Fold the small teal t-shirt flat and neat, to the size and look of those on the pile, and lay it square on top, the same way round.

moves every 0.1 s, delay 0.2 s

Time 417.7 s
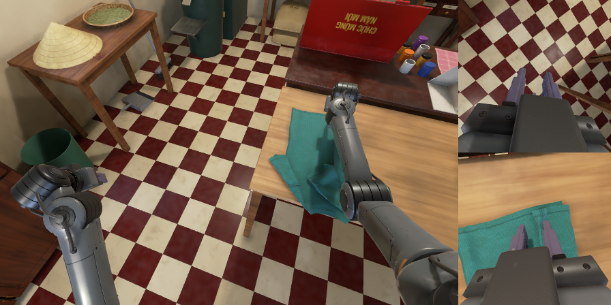C556 R611663411530585544593484468030e584626299 L405641321488586549592491539032e449633225 E468556

R483487489501494502500
R482488486501494502500
R480488484501494502500
R479487482501494502500
R477487481502494503500
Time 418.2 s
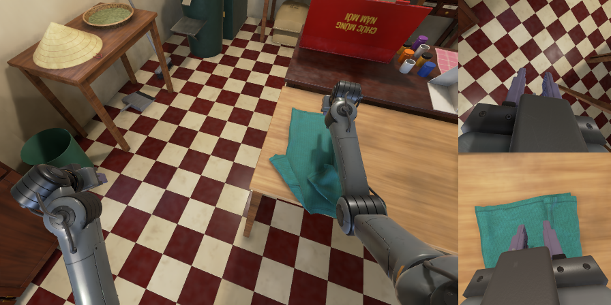C556 R601655404522585549597488478030e582633291 L405641321488586549592491539032e449633225 E468556

R476488480502494503500
R475489478501494502500
R474489476501494502500
R473489474501494502500
R472489472501494502500
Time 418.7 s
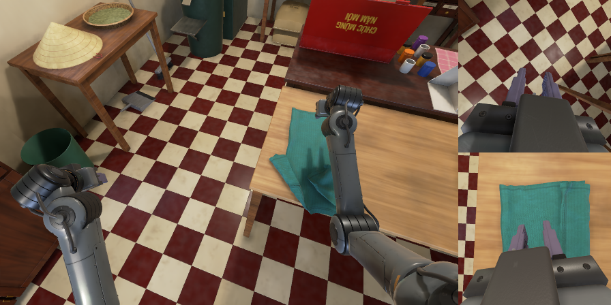C556 R587648392512584553599493490030e578640282 L405641321488586549592491539032e449633225 E468556

R470489471501494502500
R469490469501494503500
R469491468501494503500
R470492470500494502500
R472492473500494502500
